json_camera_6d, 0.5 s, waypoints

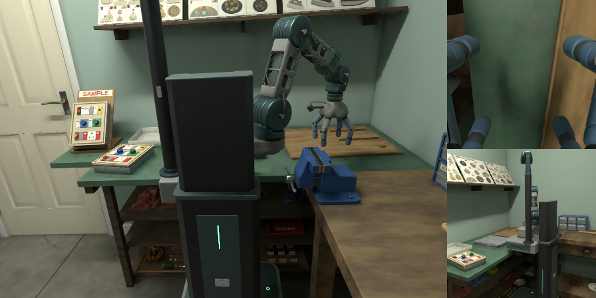R 451 -47 1179, 6 93 37, 69 -31 66, 120, tips 0 -69 158, 70 0 158, 0 70 158, -69 0 158. Base. Camera 539, -6 -93 -37
{"arm": {"position": [0.451, -0.047, 1.179], "rotation": [-0.724, -0.216, 0.655, 0.687, -0.306, 0.659], "gripper": 0.120, "thumb": [0.000, -0.069, 0.158], "index": [0.070, 0.000, 0.158], "middle": [0.000, 0.070, 0.158], "ring": [-0.069, 0.000, 0.158]}, "base": [0.000, 0.000, 0.000]}

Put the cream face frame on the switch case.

{"done": true}
